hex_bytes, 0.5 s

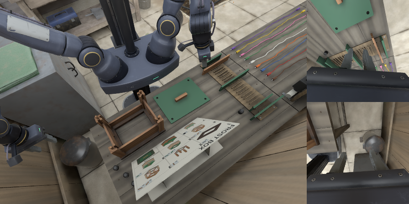R -495 576 123, 0 100 0, -84 0 -54, 56. L 201 565 507, 27 96 4, -2 -4 100, 23. Base. Camera 777, -8 88 46, 100 9 0

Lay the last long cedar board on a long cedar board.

8008008008008008007CD3C8B9EA897297B050AC95800800800
